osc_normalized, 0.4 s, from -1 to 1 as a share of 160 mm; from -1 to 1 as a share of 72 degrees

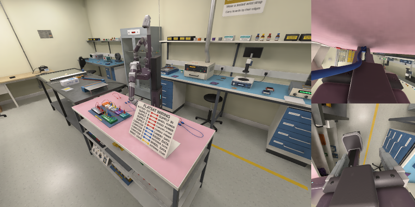R 308 -272 312, 0 0 -100, 0 -100 0, 94. L -272 655 19, -82 5 -58, -7 -100 2, 14. Base. Camera -807 1750 773, 32 -82 -47, -94 -35 -3

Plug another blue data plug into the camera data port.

[0.000, 0.000, 0.000, 0.000, 0.000, 0.000, -1.00, 0.003, 0.004, 0.189, -0.017, 0.007, -0.026, 0.99, 0.000, 0.000, 0.000]
